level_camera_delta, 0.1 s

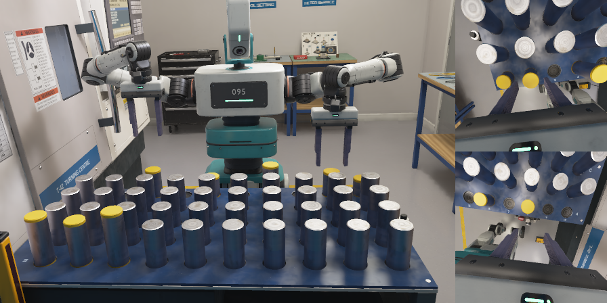R -277 386 1304, 0 100 0, -100 0 8, 70. L 298 469 1189, 0 100 0, -100 0 8, 70. Camera 579, -1 34 94, 100 4 0

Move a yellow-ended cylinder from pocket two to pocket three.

R500500500500500500500 L500507500
